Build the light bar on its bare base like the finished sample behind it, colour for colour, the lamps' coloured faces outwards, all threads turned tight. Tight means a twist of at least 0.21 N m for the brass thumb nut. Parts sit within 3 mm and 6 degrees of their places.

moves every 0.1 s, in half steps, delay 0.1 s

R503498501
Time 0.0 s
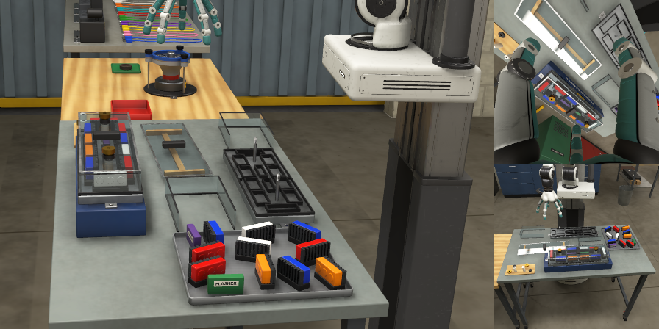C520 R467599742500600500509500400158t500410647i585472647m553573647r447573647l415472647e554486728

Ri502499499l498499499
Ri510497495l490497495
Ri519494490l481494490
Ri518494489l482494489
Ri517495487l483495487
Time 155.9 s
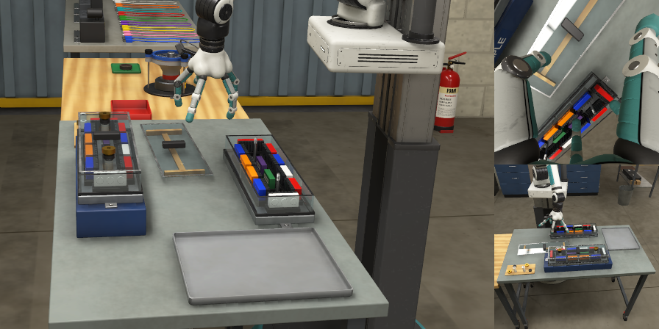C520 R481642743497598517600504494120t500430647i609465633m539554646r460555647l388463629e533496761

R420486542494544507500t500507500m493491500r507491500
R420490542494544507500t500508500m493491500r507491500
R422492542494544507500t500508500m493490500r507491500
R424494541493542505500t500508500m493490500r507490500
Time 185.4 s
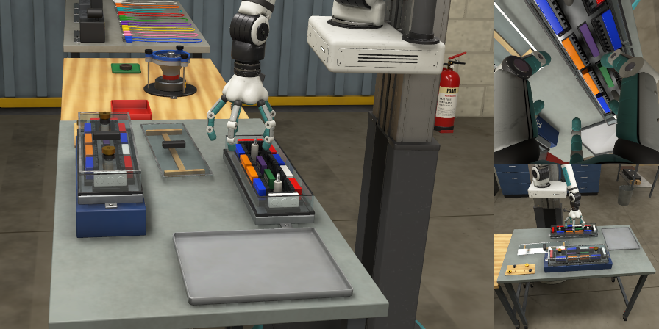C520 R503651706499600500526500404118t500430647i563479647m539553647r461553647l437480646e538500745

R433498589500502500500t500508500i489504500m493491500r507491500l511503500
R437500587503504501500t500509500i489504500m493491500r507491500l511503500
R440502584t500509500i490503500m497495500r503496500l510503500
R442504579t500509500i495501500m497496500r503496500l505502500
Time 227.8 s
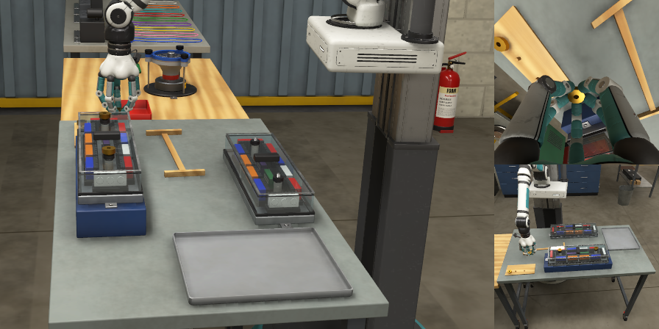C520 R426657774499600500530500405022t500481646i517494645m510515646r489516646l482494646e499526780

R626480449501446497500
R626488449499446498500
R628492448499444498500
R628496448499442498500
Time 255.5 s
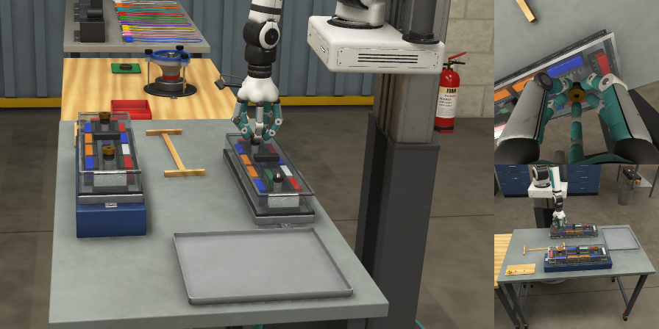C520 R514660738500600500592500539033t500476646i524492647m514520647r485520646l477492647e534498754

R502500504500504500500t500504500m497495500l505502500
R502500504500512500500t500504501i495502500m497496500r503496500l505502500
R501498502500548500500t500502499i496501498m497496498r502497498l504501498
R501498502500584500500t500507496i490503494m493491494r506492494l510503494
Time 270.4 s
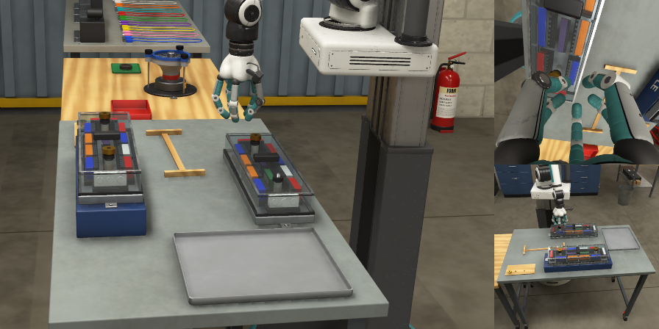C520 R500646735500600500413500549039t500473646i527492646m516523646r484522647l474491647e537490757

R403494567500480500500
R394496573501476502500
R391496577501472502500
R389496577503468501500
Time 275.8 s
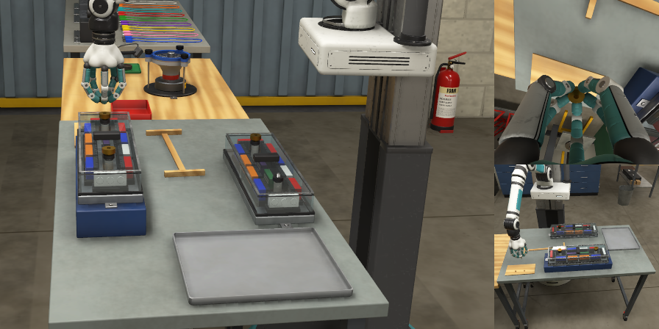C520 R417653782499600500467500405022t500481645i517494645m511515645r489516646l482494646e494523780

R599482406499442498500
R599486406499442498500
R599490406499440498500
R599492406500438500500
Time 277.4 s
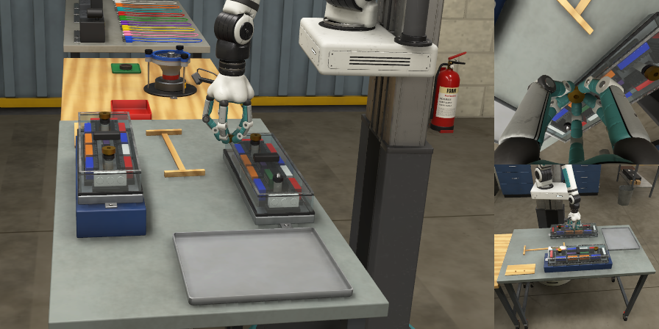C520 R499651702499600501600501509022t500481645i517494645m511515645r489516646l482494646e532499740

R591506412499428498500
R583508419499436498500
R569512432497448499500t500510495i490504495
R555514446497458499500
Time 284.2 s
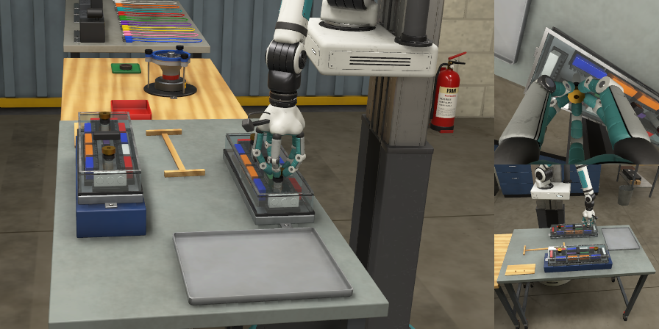C520 R525659677500600500523500597022t500481645i517494645m511515645r489516645l482494645e544506721

R503500503500506500500t500499500i501500500m501500500r500501500l499500500
R503500501500498500500
R503500501500458500500m500501500r499500500
R501500502500416500500t500499500i501500500r499500500l499500500
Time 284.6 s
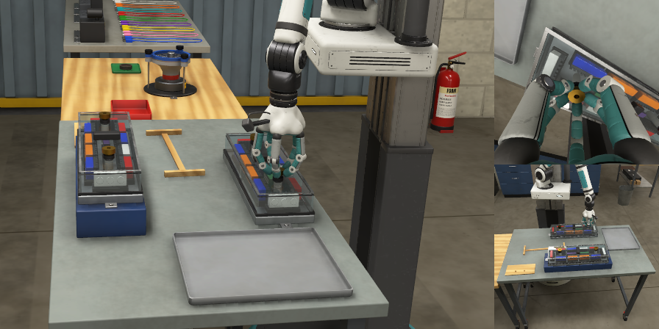C520 R525659677500600500520500598025t500480646i519494646m512516646r488517646l481494646e544506721

R501500502500396500500m501501500r499501500l498499500
R501498502498392501500t500499499i501499499m501500499
R501498502498392501500
R501498502500392500500
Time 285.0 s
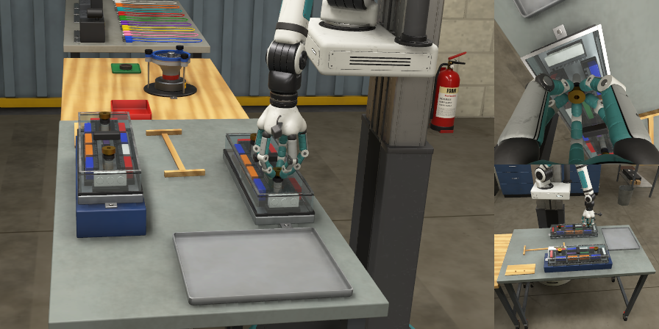C520 R525660677500600500447500585027t500478645i520493645m512517645r487518646l479493646e544506721

R501498502500392500500
R501498502500394500500
R501498502500394500500t500499501i501500501m501501501l499500500
R501498502500392500500t500498501i502500501m501502501r499501500
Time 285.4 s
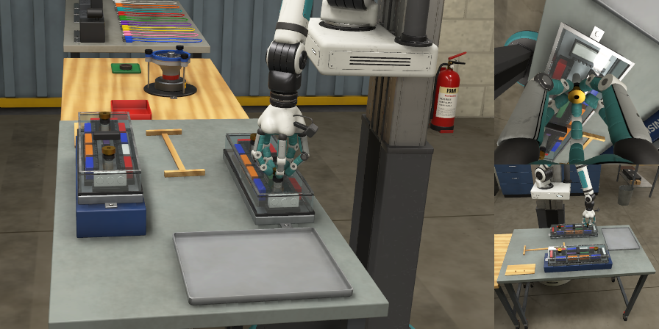C520 R525660677500600500402500521028t500478645i520493645m513517645r487518646l479493646e544506721

R501498502500392500500t500498501i502499501l498500500
R501498502500392500500t500498501i502499501m501502501r499502501l498500501
R501498502500392500500r499501501
R501498502500392500500
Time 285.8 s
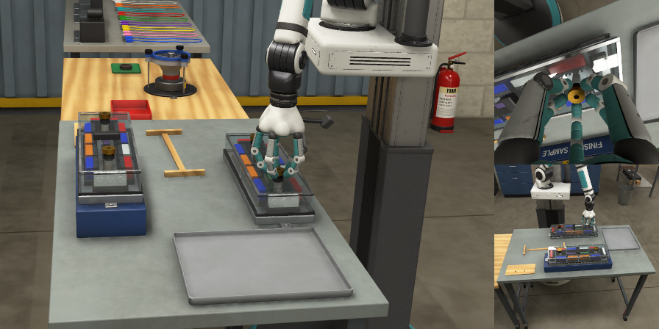C520 R525660677500600500417500444032t500476646i523492646m514519646r486519646l477493646e544506721

R501498502500392500500
R501498502500392500500
R502498504500392500500
R502498504500392500500
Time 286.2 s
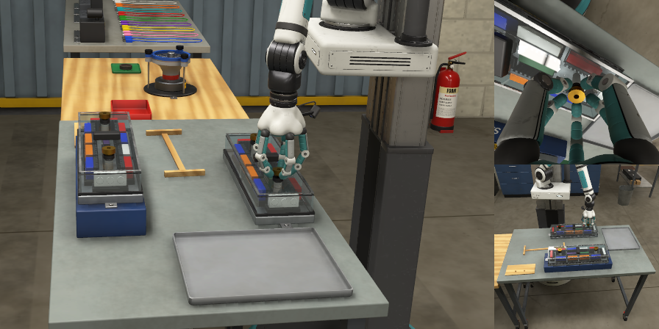C520 R525659677500600500483500401033t500475646i523492646m514520646r486520647l476493647e544506721

R501498502498392501500
R501498502498394501500
R501498502500394500500
R501498502501392502500
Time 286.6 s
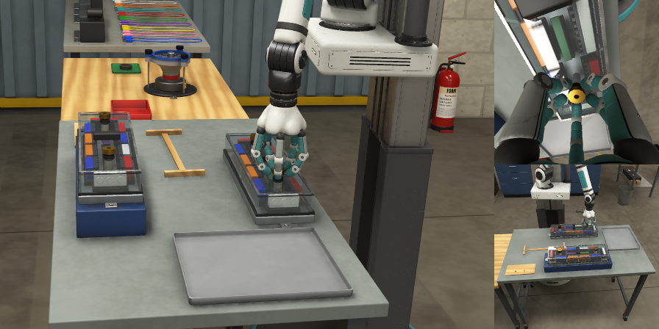C520 R525659677500600500559500419033t500475646i523492646m514520646r486520647l476493647e544506721

R501498502501392502500
R501498502500392500500
R501498502500392500500
R501498502500392500500
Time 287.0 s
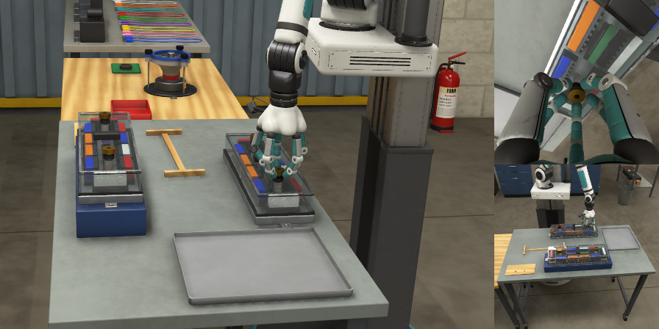C520 R525659677500600500599500487033t500475646i523492646m514520646r486520647l476493647e544506721

R501498502500392500500
R501498502500392500500
R502498504500394500500
R502498504500420500500
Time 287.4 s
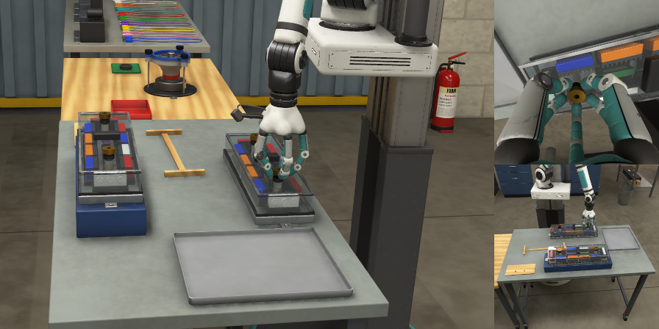C520 R525659677500600500578500563033t500475646i523492646m514520646r486520647l476493647e544506721

R501498502500464500500
R501498502498492501500
hold
hold
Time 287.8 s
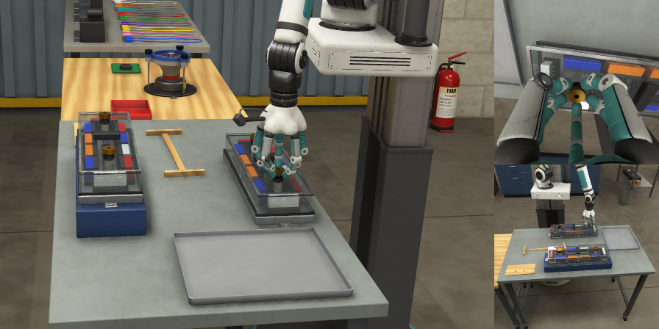C520 R525659677500600500559500581033t500475646i523492646m514520646r486520647l476493647e544506721

hold
R501500502500502500500t500503500i497501500m498497500r502497500l504501500
R501500502500504500500t500504500i496502500m497496500r503496500l505501500
R503498501500506500500t500505500i496502500m497496500r503496500l505501500
R503498501500512500500t500505500i495502500m497496500r503496500l505501500
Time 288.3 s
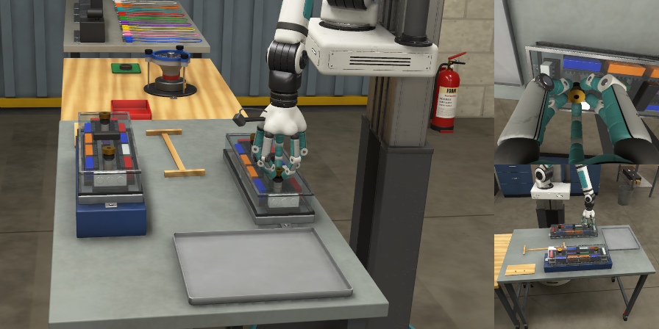C520 R525660677500600500560500580028t500478646i521493647m513518647r487518647l479493647e544506721

R501498502500546500500t500502499i497501498m498497498r502497498l504501498
R501498502500584500500t500506496i490503494m493491494r506491494l510503494
R501498502500604500500t500510493i485505490m489486489r509487490l516505490
R501498502500606500500t500511494i485506491m489486490r509487491
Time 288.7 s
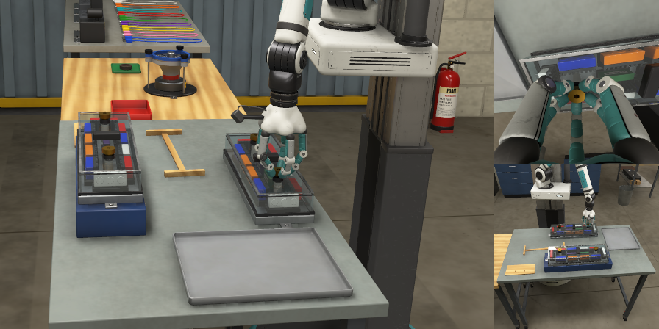C520 R525660677500600500584500555023t500480646i518494646m512516647r489515646l482494646e544506721

R501496502500606500500l515506491
R501496502498606501500
R501496502498606501500
R501496502500606500500
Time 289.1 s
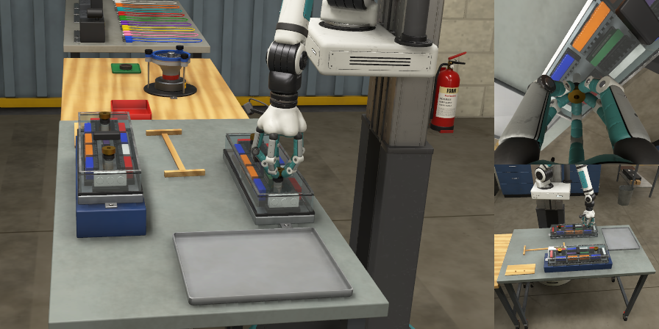C520 R525660677500600500598500479021t500481645i518494645m512515646r490515645l482494646e544507721

R501496502499606498500
R502496504500606500500
R502496504500606500500
R501496502500606500500
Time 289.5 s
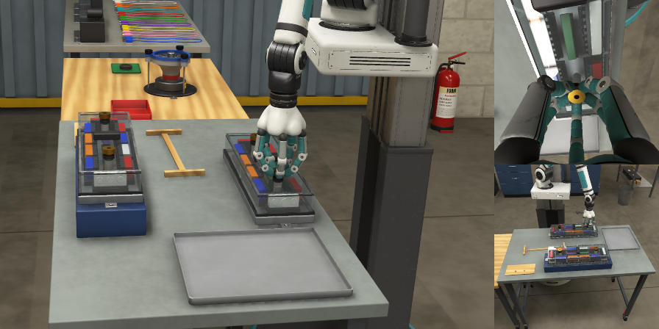C520 R525660677500600500554500416021t500481645i518494645m512515646r490515646l482494646e544507721

R502496504500606500500
R503496503500606500500
R503496501500606500500
R501496502500606500500
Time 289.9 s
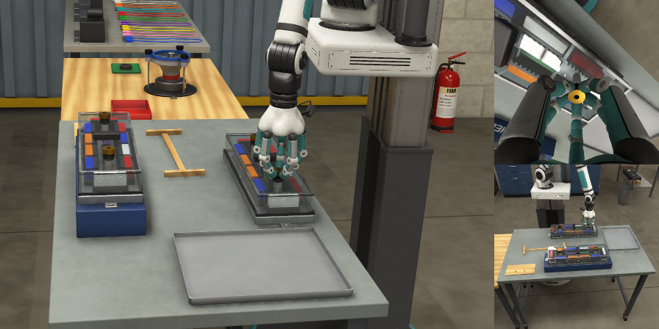C520 R525660677500600500478500402021t500481645i518494645m512515646r490515646l482494646e544507721

R501496502498606501500
R503496501498606501500
R503496501500606500500
R501496502500606500500
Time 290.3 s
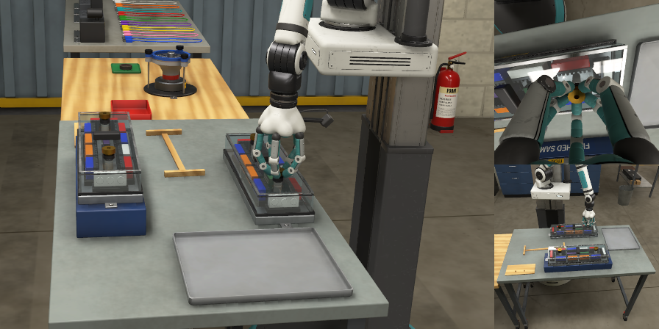C520 R525660677500600500415500447021t500481645i518494645m512515646r489515646l482494646e544507721

R503496501498606501500i485504492m488487491
R503496501498606501500
R501496502500606500500
R501496502499606498500
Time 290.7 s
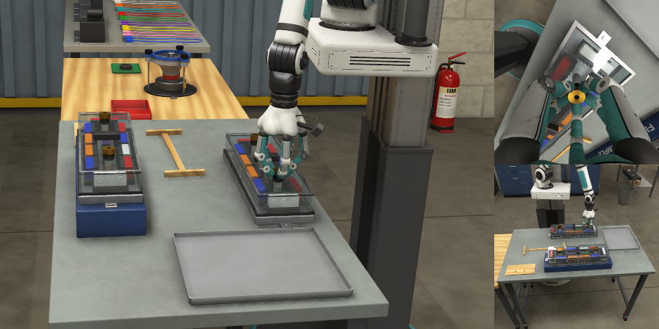C520 R525660677500600500405500533022t500481645i518494645m511516646r489515646l482494646e544507720

R501496502500606500500
R501496502500606500500
R503496501498606501500
R501496502498606501500
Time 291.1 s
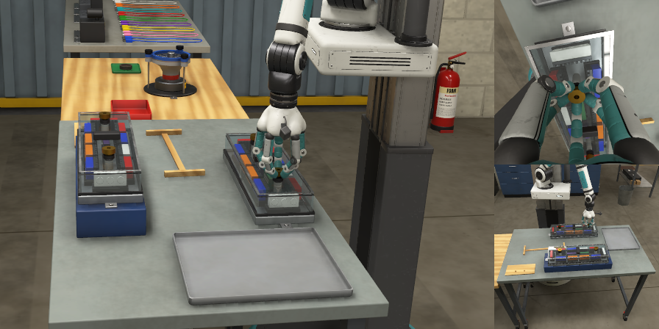C520 R525660677500600501448500585022t500481645i518494645m511516646r489515646l482494646e544507720

R501496502500606500500
R501496502500578500500
R501496502500536500500
Rt500508496i488504494m490488492r507489494l513505493
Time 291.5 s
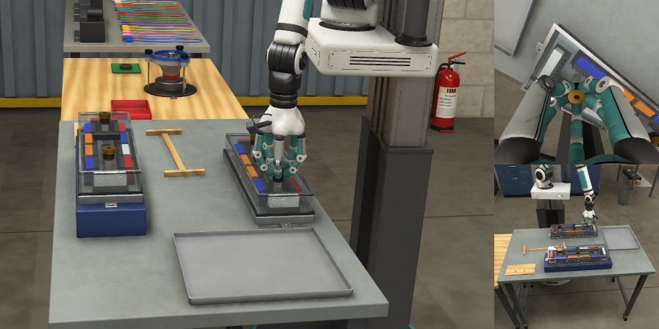C520 R525660677500600500517500599022t500481645i518494645m511516646r489515646l482494646e544507720

Rt500506497i491504495m492490493r505492495l510504494
hold
hold
Rl510505494
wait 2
R501494502500502500500t500505497i493502496m494493495r504494496l507503496
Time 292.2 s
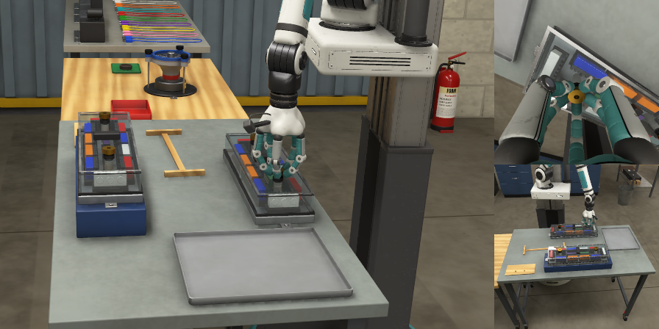C520 R525660677500600500520500598022t500481646i518495646m511516646r489515646l482494646e544507720

R501494502500504500500t500501499i498501499m498498499r501498499l502501499
R503496501500506500500t500499500i501500500m500501500r500501500l499500500
R503496501498498501500
R501496502498460501500t500499500i501500500m500500499r499500500
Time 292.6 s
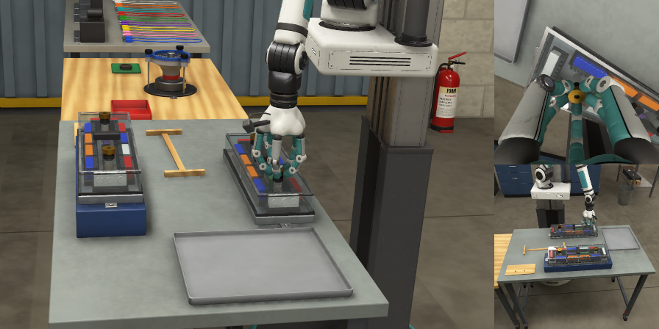C520 R525660677500600500523500597025t500480646i519494646m513517647r489517646l481494646e544507720

R502496504500418500500t500499500m500500499r499500500l499500500
R502498504500396500500t500498500i502499500m501501500r499502500l498499500
R501500502500392500500r499502499
R501500502500392500500i501499499m501501500
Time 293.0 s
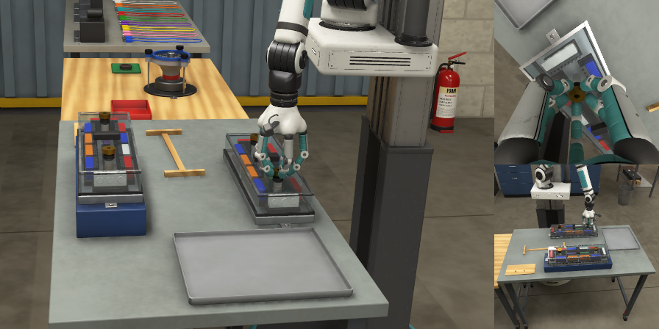C520 R525659677500600500463500593028t500478646i521494646m513518646r487518646l479493646e544506721

R501498502500394500500t500499500i501499500m501501500r499501500l498500500
R501498502500394500500t500498500i502499500m501501500r499502500l498500500
R502498504500392500500t500498501i502499501m501501500r499501501
R502498504500392500500r499501501
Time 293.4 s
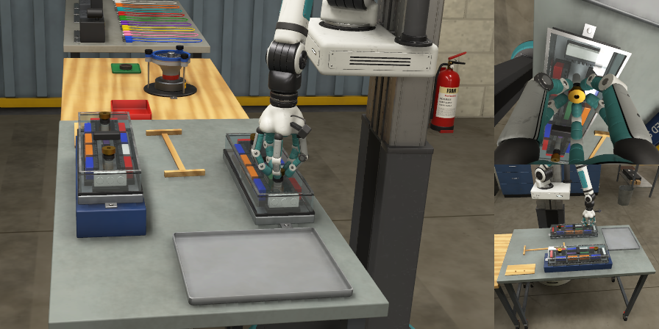C520 R525660677500600500408500539031t500476646i523493646m514519646r486519646l477493646e544506721

R501498502500392500500
R501498502500392500500
R501498502500394500500
R501498502500394500500
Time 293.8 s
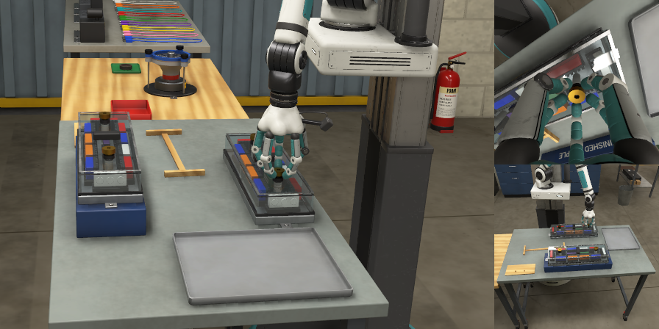C520 R525660677500600500408500460033t500475647i524492647m514520646r485520647l477493646e544506721

R501498502500392500500
R501498502500392500500
R501498502498394501500
R501498502498394501500
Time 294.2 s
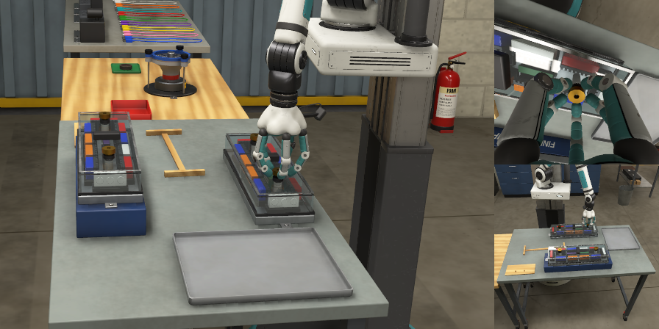C520 R525659677500600500465500406033t500475647i524492647m514520646r485520647l477493646e544506721

R501498502500392500500
R501498502501392502500
R501498502501392502500
R501498502500392500500
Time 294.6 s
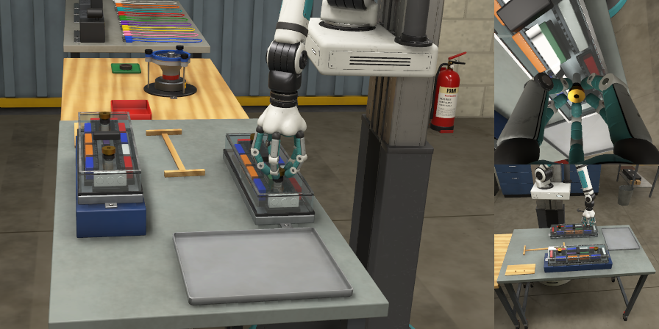C520 R525659677500600500543500410033t500475647i524492647m514520646r485520647l477493646e544506721

R501498502500394500500
R502498504500394500500
R502498504500392500500
R501498502500392500500
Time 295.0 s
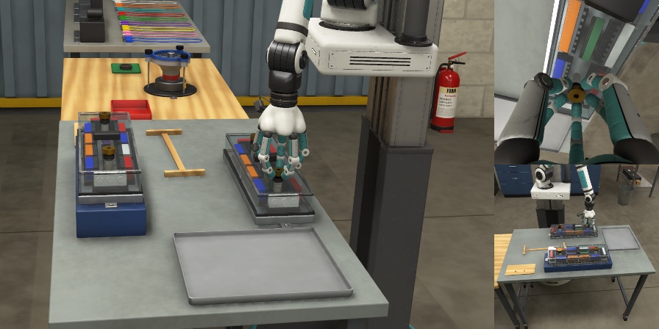C520 R525659677500600500595500468033t500475647i524492647m514520646r485520647l477493646e544506721

R501498502500392500500
R501500502500394500500
R501500502500394500500
R501498502498392501500
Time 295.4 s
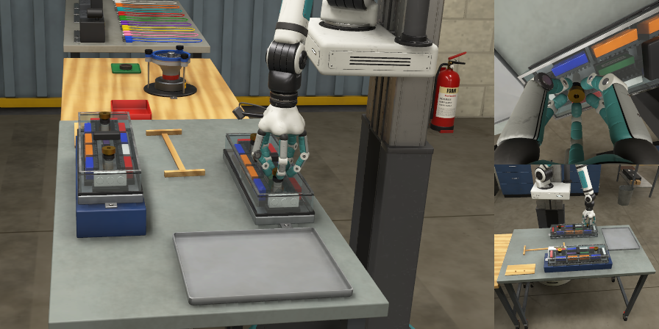C520 R525660677500600500589500545033t500475647i524492647m514520646r485520647l477493646e544506721

R501498502498420501500
R501498502500464500500
hold
hold
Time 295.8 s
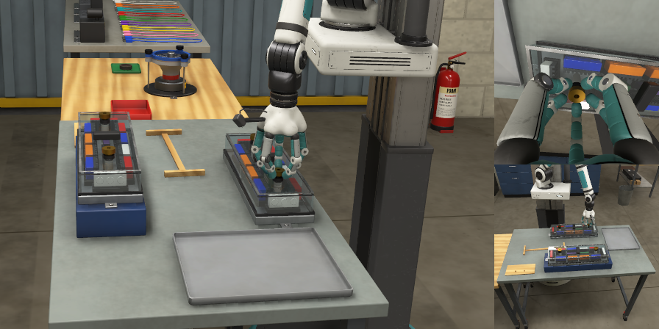C520 R525660677500600500559500581033t500475647i524492647m514520646r485520647l477493646e544506721

hold
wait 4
R501500502500502500500t500502500i498501500m499499500r501498500l501500500
R501500502500504500500t500505500i495502500m498497500r503496500l504501500
R501498502500506500500t500505500r503496500
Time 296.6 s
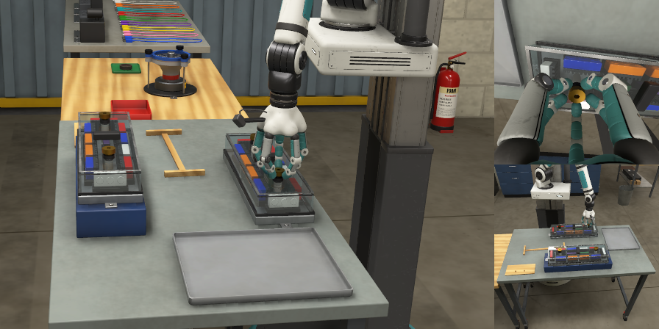C520 R525660677500600500561500580030t500477647i522493647m513519646r486518647l478493646e544507720

R501498502498512501500t500505500i495502500m498497500r503496500l504501500
R501498502498546501500i499500500m497496500l504501500
R502498504500584500500t500504498i494502497m497496498r504495497l504501498
R503500503500602500500t500507495i488504493m493492494r507490493l510503494
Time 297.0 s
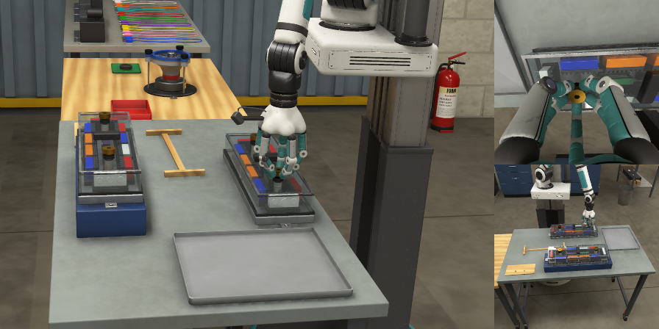C520 R525660677500600500578500562024t500481647i520493647m512516647r488516647l481494647e544506721

R503500501500606500500t500510494i485506491m492490492r509488491l513504492
R501498502500606500500m492490493r508488492
R501496502500606500500t500511494i483507490m490489492r510487491l515504492
R501496502500606500500
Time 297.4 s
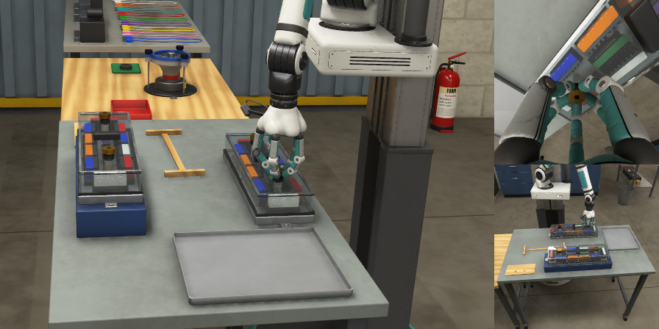C520 R525660677500600500599500489021t500482646i518493646m512515645r489515646l482495645e544507720

R503496501500606500500t500511494
R503496501500606500500l515503492
R503496501498606501500
R503496501498606501500
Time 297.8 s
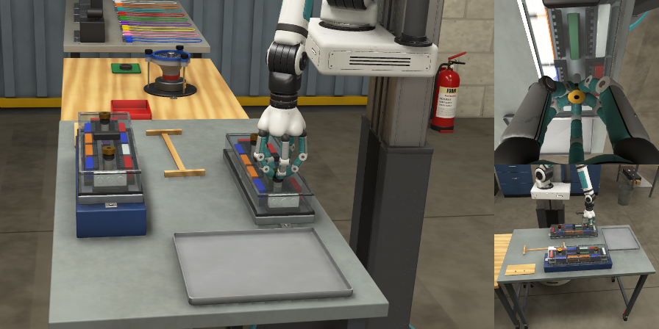C520 R525660677500600501562501421021t500482646i518493646m511515645r489515646l482494645e544507720

R501496502499606498500
R501496502499606498500
R503496501500606500500
R503496501500596500500
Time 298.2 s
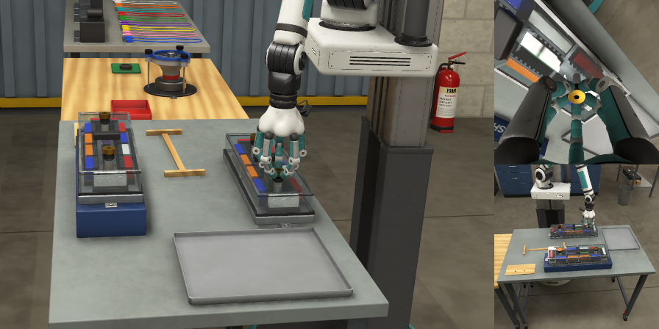C520 R525660677500600500488500401021t500482646i518494646m511515645r489515646l482494645e544507720

R503496501500568500500
R503496501498546501500
R503496501498536501500t500510495i486507492m492490493r510489492l514502493
R503496501500534500500t500511494i484507490m491488492r511487491l516502491
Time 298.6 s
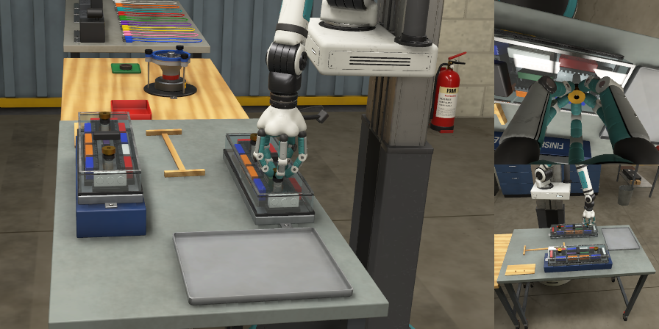C520 R525660677500600500443500418021t500482646i518494646m511515645r489515646l482494645e544507720

R501496502500534500500
R501496502500540500500
R503496501500564500500t500509495i486506492m493491493r509490492l513502493
R503498501500590500500t500507496i489505494m494493495r508492494l510501495
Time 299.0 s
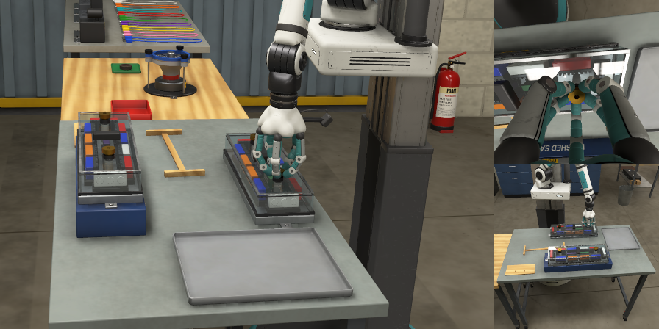C520 R525660677500600500421500438021t500482646i518494646m511515645r488515646l482494645e544507720

R503498501498604501500t500508496i488505494m494492495r509491494l511501494
R501496502498606501500t500510495i485506492m492489493r510489492l514502492
R501496502500606500500t500511494i484506490m491488492r511487490l516503491
R501498502500606500500
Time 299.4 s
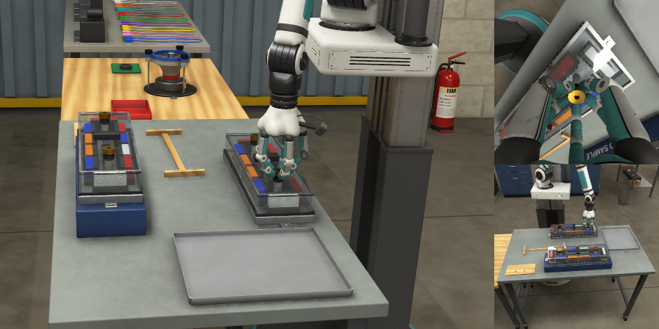C520 R525660677500600500400500510021t500482646i518494646m511515645r489515646l482494645e544507720

R501496502500606500500
R501496502498606501500r511487491
R501498502498606501500
R501496502500606500500
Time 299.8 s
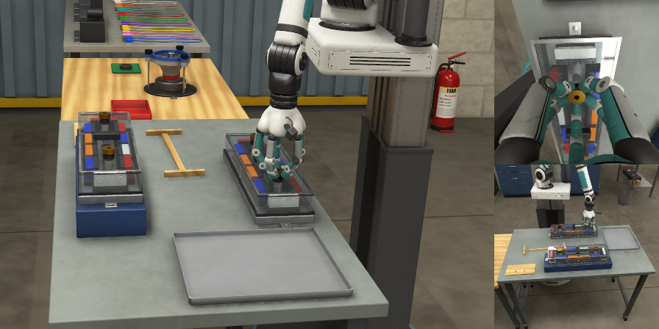C520 R525660677500600500437500578021t500482646i518494646m511515645r488515646l482494645e544507720

R501496502500606500500
R501496502500606500500
R501496502500586500500
R501496502500544500500
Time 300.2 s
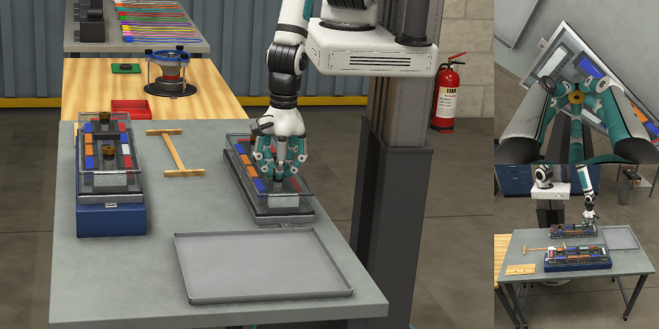C520 R525660677500600500509500600021t500482646i518494646m511515645r488515646l482494645e544507720

R503496503498512501500t500509495i486505492m493490493r510490492l513501493
Rt500507497i489504494m494492495r509492494l511500495
R501496502500500500500
Rt500504498i493503497m496496497r504495497l506501497
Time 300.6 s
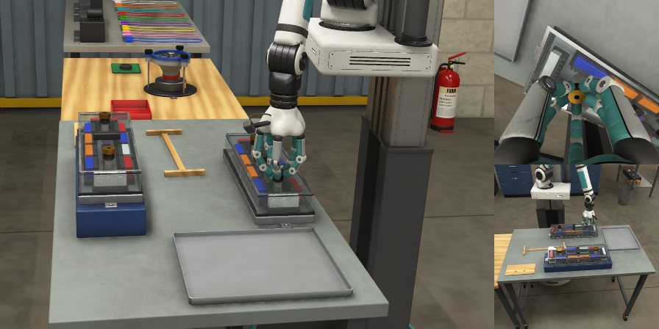C520 R525660677500600500521500598021t500482646i519494646m511515645r489515646l482494645e544507720

R501498502500502500500t500501500i499500500m500499500r500499500l501500500
R501498502500506500500t500500499i500500499m500501500r499500500l499500500
R501498502500506500500t500499500i500500499
R501498502500484500500t500499499i501500499m500500499r500501499
